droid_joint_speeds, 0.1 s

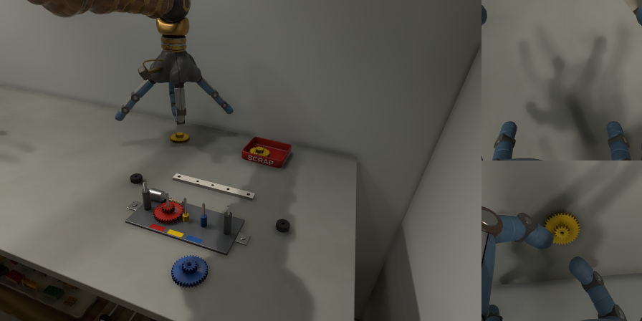R joints 28 43 -37 48 24 -85 -40, 792 -400 65, 0 0 -100, 79 62 0, 33, tips 0 -26 163, 146 0 158, 0 26 163, -146 0 158. L joints 79 12 -84 100 59 -99 31, 516 76 134, -13 -71 -69, -94 -12 31, 195, tips 0 110 179, 110 0 179, 0 -110 179, -110 0 179. Torso joints 512. Base. Camera 142 -796 374, 82 26 -50, 34 -94 6

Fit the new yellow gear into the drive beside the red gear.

[0.03, -0.01, -0.06, 0.02, 0.03, 0.01, 0.02, 0.83, 0.000, 0.000, 0.000, 0.000, 0.000, 0.000, 0.000, 0.000, 0.000, 0.000, 0.000, 0.000, -0.04, 0.03, 0.04, 0.12, 0.05, -0.06, 0.12, 0.00, 0.000, 0.000, 0.000, 0.000, 0.000, 0.000, 0.000, 0.000, 0.000, 0.000, 0.000, 0.000, -0.055, 0.000, 0.000, 0.00]
